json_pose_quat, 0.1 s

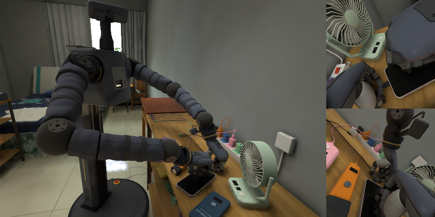R 587 -188 23, 28 20 -94, 61 71 34, 0, tips 21 43 81, 18 41 122, 6 43 75, -10 40 66, -21 34 61. L 625 -119 -3, -14 -2 -99, -87 47 12, 0, tips 16 -37 107, 19 -51 109, 7 -45 63, -10 -43 56, -22 -42 51. Base. Camera 593 -755 442, -28 92 -28, 95 30 3
{"right": {"position": [0.587, -0.188, 0.023], "rotation": [0.099, 0.349, 0.921, 0.145], "gripper": 0.000, "thumb": [0.021, 0.043, 0.081], "index": [0.018, 0.041, 0.122], "middle": [0.006, 0.043, 0.075], "ring": [-0.010, 0.040, 0.066], "little": [-0.021, 0.034, 0.061]}, "left": {"position": [0.625, -0.119, -0.003], "rotation": [0.067, 0.514, -0.855, -0.028], "gripper": 0.000, "thumb": [0.016, -0.037, 0.107], "index": [0.019, -0.051, 0.109], "middle": [0.007, -0.045, 0.063], "ring": [-0.010, -0.043, 0.056], "little": [-0.022, -0.042, 0.051]}, "base": [0.000, 0.000, 0.000]}

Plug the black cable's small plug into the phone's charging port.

{"right": {"position": [0.586, -0.187, 0.004], "rotation": [0.092, 0.347, 0.923, 0.139], "thumb": [0.021, 0.044, 0.080], "index": [0.018, 0.048, 0.125], "little": [-0.020, 0.034, 0.061]}, "left": {"position": [0.623, -0.127, -0.007], "rotation": [0.070, 0.512, -0.856, -0.030], "thumb": [0.019, -0.052, 0.098], "index": [0.022, -0.038, 0.099], "ring": [-0.011, -0.043, 0.056], "little": [-0.022, -0.042, 0.052]}}
